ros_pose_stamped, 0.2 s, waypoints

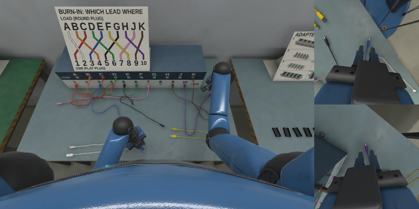R 583 -333 69, 15 -16 -97, -73 -68 0, 21. L 262 85 68, -7 -18 -98, -64 76 -10, 21. Base. Head 0 62. Camera 95 0 803, 47 0 -88, 0 -100 0
right_pose: {position: {x: 0.5831, y: -0.3332, z: 0.0685}, orientation: {x: 0.912, y: -0.395, z: 0.103, w: 0.045}}
right_gripper: {position: 0.0206}
left_pose: {position: {x: 0.2615, y: 0.0848, z: 0.0677}, orientation: {x: 0.337, y: -0.936, z: 0.075, w: 0.064}}
left_gripper: {position: 0.0212}
base: {forward: 0.0000, left: 0.0000, turn_left: 0.000}
head: {pan: 0.001, tilt: 1.082}

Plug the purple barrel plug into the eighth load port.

right_pose: {position: {x: 0.5835, y: -0.3331, z: 0.0688}, orientation: {x: 0.912, y: -0.395, z: 0.103, w: 0.045}}
left_pose: {position: {x: 0.2613, y: 0.0849, z: 0.0678}, orientation: {x: 0.337, y: -0.936, z: 0.075, w: 0.064}}
base: {forward: 0.0001, left: 0.0000, turn_left: 0.000}
head: {pan: -0.001, tilt: 1.081}
